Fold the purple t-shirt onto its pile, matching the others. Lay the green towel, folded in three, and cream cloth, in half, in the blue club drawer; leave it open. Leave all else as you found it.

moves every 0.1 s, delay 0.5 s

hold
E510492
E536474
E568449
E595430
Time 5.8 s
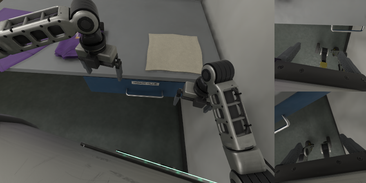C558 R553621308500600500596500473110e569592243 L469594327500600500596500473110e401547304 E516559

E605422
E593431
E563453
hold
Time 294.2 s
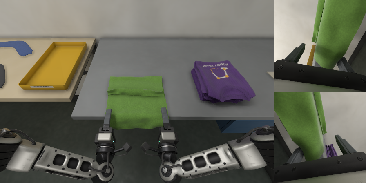C548 R526621326499500600499400500086e585578277 L470623326499501600500600499086e414579275 E500549

R500493493499500500500 L500492493499500501500e494502492
R500494493 L500493492e493502492
R500494493 L500492492
R500494493 L500493493
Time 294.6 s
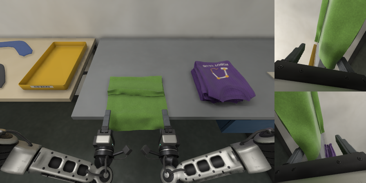C548 R526619323499500600499400500086e586579275 L471620322499501600500600499086e412578274 E500549

R500496496499500500500 L500496496499500500500
hold
hold
hold
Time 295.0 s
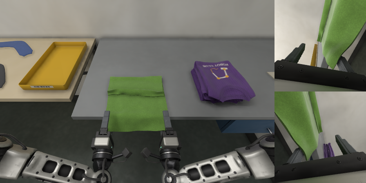C548 R526616320499501600499400501086e589579273 L471617319499502600499600498086e410579272 E500549

hold
R500500499500500500482 L501500499500500499482
R500502497 L501502496
R500504495499500501465 L500504492500500500478e499505492
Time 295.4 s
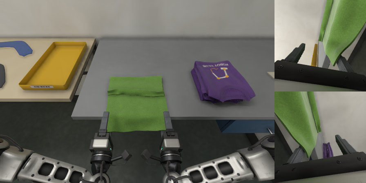C548 R526615318499502600499400502086e589579273 L471615317499503600499600497086e408579271 E500549

R500505494 L500505491500500500500
R500506493499500501464e501505492 L499505491499500499464
R500508495 L500507493
R501510497500500500480 L500510495500500500480
R500508498 L500509498
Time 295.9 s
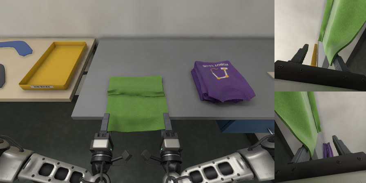C548 R526615317499502600499400502068e589579273 L471615316499503600500600497068e409579271 E500549

R500505499 L500505500
hold
hold
hold
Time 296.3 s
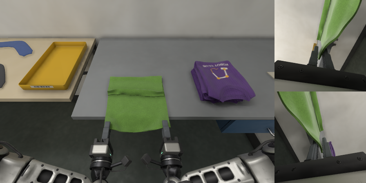C548 R527618315499503600501400503013e589581270 L471618313499504600501600496014e409581268 E500549

R499493504496500500500 L500493504496500500500
R499486509493500500500 L500486509493500500500
R500483511491500499500 L499484511492500501500
R500484511491500499500 L499484511492500501500
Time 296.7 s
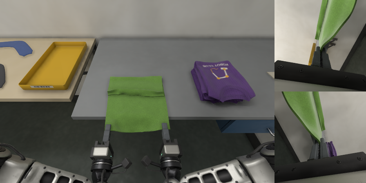C548 R527620314499503600501400503003e589582269 L471620312499503600501600497003e410582267 E500549

R500484511492500500500 L499484511491500500500
R500484511492500500500 L499484511491500500500
R500484512491500500500 L499485512491500500500
R499485513490500500500 L500485513491500500500e493485511
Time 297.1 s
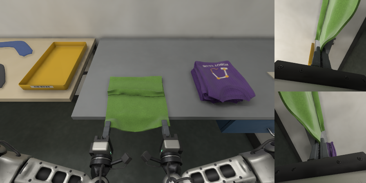C548 R526615317499512599500401512003e592578271 L471615315499511599500599489003e406579269 E500549

R499485514490500500500 L500485514490500500500
R500485515490500500500e504484512 L500485514490500500500
R500485514490501500500 L500485514490500500500
R500485514490501500500 L500485514490500500500
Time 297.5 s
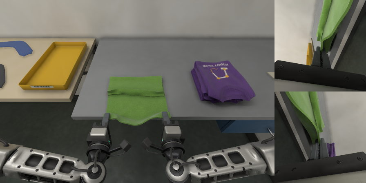C548 R526608322499524597500403524003e595573274 L470609320499525597500597475003e402573272 E500549

R500486514490500500500 L500485514490500500500
R499486514490500500500 L499485514490500500500
R499487515489500500500 L499487515489500500500
R499488516488500500500 L499489516488500500500
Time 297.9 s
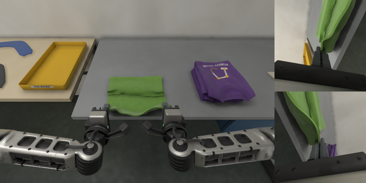C548 R526603328499537593499407537003e597569278 L470603325499537593500593463003e400568276 E500549

R500489516488500500500 L500489516488500500500
R500489516488500500500 L500488516488500500500
R500489516488500500500 L500488516488500500500
R499488516488500500500 L499489517488500500500
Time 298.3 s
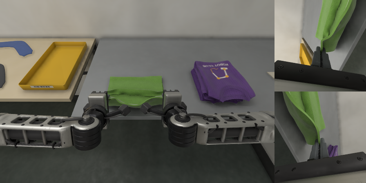C548 R526597334500551586500414551003e598563282 L470596332499550586500586450003e399562279 E500549

R499488516489500500500e495483512 L499489516488500500500
R499490516489500500500 L499490516488500500500
R499499517488500501500 L500498517489500499500e507488510
R499508518488500501500 L500508518489500499500
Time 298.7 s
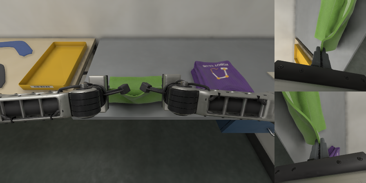C548 R526591342500567575499425567003e597555288 L470591340499567575500575433003e399554285 E500549

R500512518489500500500 L500513518489500500500
R500512518489500500500 L500512518489500500500
R500512518489500500500 L499512518489500500500
R500512518490500500500 L499512517489500500500
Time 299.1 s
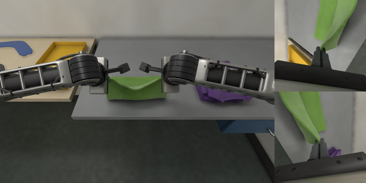C548 R525587348500577564499436577003e595550292 L470587346499577564500564423003e401550289 E500549

R500513516491500500500 L500514516491500500500
R500515515492500500500 L500515515492500500500
R500515514492500500500 L499515514492500500500
R500515514493500500500 L499515514493500500500
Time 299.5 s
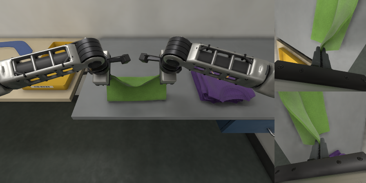C548 R525592356500587550500450587003e590549295 L469592354500587550501550413003e405548292 E500549

R500515514493500500500 L500515514493500500500
R499516513493500500500 L500515513493500500500
R499515513493500500500 L499515513494500500500
R500515513494500500500 L499516513494500500500
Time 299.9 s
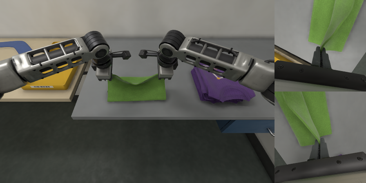C548 R525598363500593537500463593003e583549298 L469598361500593537501537407003e411548296 E500549

R500515514495500500500 L499516513494500500500
R499515513496500500500 L500514513495500500500
R499509507497500500500 L500509508
R500503502
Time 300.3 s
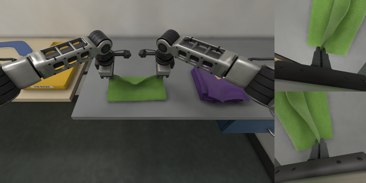C548 R525605369500596527499473596003e575550301 L469605367500596527501527404003e419549299 E500549

hold
hold
hold
hold
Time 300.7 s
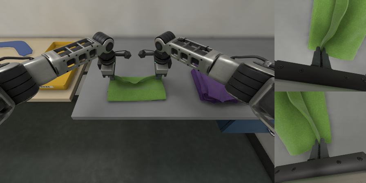C548 R524612374500598520499480598003e565550303 L469612372500598519500519402003e428550301 E500549

R500503502 L499503502499500500500
R500506504498500499500 L499506504498500500500
R500508504 L500507505497500500500
R500507504498500500500 L500507505497500500500
R501509504498500500500 L500508504
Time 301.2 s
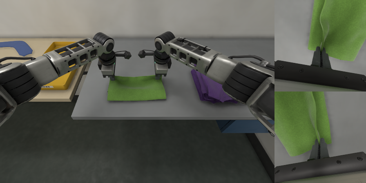C548 R524612374500598519499481598003e563550303 L469612372500598520500520402003e429550302 E500549

R500510505 L500510504499500500500
R499507503499500500500
L500502501
L500500500
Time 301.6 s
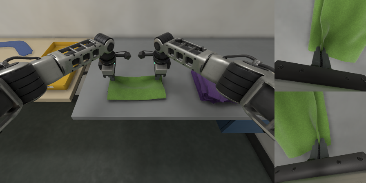C548 R525614376500598517499483598003e559550304 L468614374500599516501516401003e433550302 E500549

hold
R501500500500500500519 L500500500500500500519
R501501502501500500500 L500501502
R501501505502500500512 L500502505502499500512
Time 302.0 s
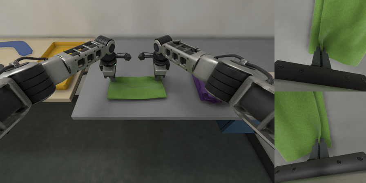C548 R524618377500599515499485599003e552549304 L468617375500599515500515401003e438550303 E500549

R500501507504500500500 L501501508504499500500
R500501509506500500500 L500501509506500500500
R500502511507500500500 L501501510507500500500
R499502511507500500500 L500502511507500500500
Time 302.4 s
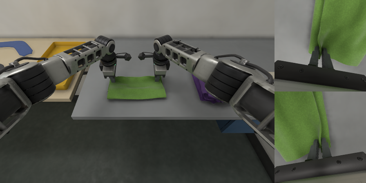C548 R525617378500599516499484599022e552549304 L468617375500599515500515401022e438550303 E500549

R499501511507500500500 L499502511506500500500
R500501512507500500500 L500502511506500500500
R501501512506500500500 L500501512507500501500
R501501511506500500500 L500501511507500500500
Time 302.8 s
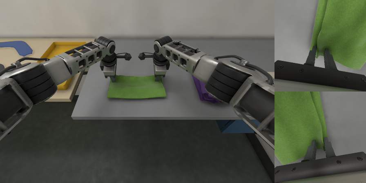C548 R525618381500598522499478597023e553550304 L469618379500598522501522402023e439551303 E500549

R500496508505500500500 L500496507505500500500
R500491503 L499491503
R500487501502500500500 L499488501501500500500
R501486501 L500486500502500500500
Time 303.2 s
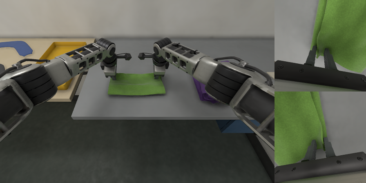C548 R524618386500595532499468595023e553550304 L469618384500595531501531405023e439551303 E500549

R500487500501500500500 L501486500
R500488499501500500500 L500487500501500500500
R500492499 L500492500
R501497500
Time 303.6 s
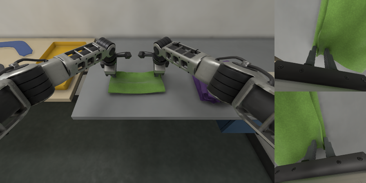C548 R524615388500593537499463593023e554550303 L468615386499593536501536407023e437551302 E500549

hold
hold
R496498499500505503508 L497496489503500500506e478498497
R493497497500511505514e500497501 L493492478506500500511
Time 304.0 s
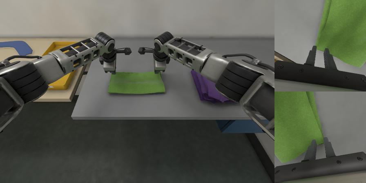C548 R525610388500592539499461592023e559549304 L468610386499592539501539408023e434549303 E500549

R492496496500513505500 L490490472507500500500
R493496497500513505506 L491491471506501500505
R492497496499513506500 L491491471506501500500
R492497496499513506507 L491490472506500500505
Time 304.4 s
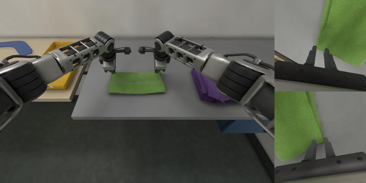C548 R524609388500592539503461592031e559549304 L468609384499592540501540408029e429549302 E500549

R493497496499513505500 L491490472506500500500
R493497496499512505504 L492491473507500500505
R492498497500513506500 L495495473508500500500
R491499497500513506505 L500500472508500500504
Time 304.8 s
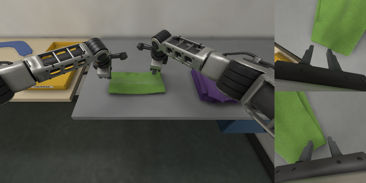C548 R521608386500592539521462590043e559548304 L465605374500588548500548412039e416549297 E500549

R491500497499513505500 L503501473509500500500
R490500497499513505504 L503502473509500500504
R491501497499514505500 L502502473509500500500
R491501496500514505504 L502502473509500500505
